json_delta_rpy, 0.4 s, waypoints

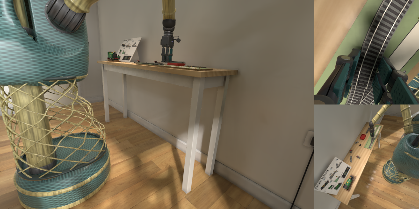R 640 -264 848, -1 1 -100, -95 -32 1, 32. Base. Camera -78 -1081 855, 59 75 -29, 79 -61 4

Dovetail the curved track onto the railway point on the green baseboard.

{"arm": {"position": {"x": -1.1, "y": -1.0, "z": -6.2}, "rotation": {"roll": -0.1, "pitch": -0.7, "yaw": 0.5}, "grip": 0.01}, "base": {"forward": 0.1, "left": 0.0, "turn_left": 0.0}}
